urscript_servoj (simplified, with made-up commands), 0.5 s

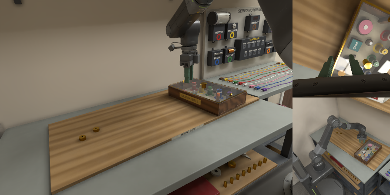R joints 8 50 67 0 63 -40, 641 -148 143, 0 0 -100, 53 -85 0, 39. Torso joints 522. Base. Camera 27 353 381, 85 -37 -38, -44 -90 -9
servoj([0.1393, 0.8711, 1.1756, -0.0012, 1.0945, -0.7013])
rq_move(164)
set_torso([0.522])
set_base([0.000, 0.000, 0.0000])

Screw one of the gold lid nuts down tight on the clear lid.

servoj([-0.0978, 0.8475, 1.2617, 0.0013, 1.0352, -0.7620])
set_base([0.000, 0.000, 0.0001])
